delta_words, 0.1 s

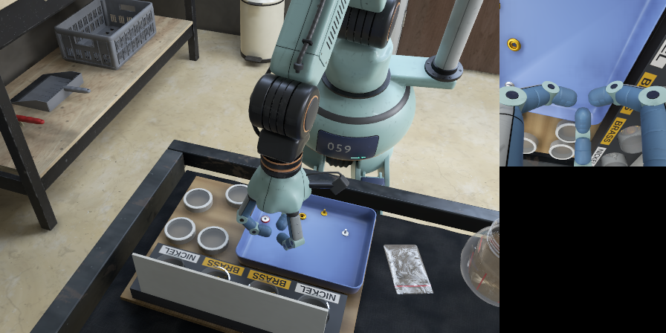R 44 610 525, -1 100 -1, -52 -1 -85, 15, tips 0 -16 132, 14 8 132, -13 8 132. Base. Camera 668, 0 66 75, 100 0 0

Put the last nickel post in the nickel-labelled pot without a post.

R right 59 away 19 tipaway 1 cw 7 open 1t500500500i499500500m500500500 B500500500
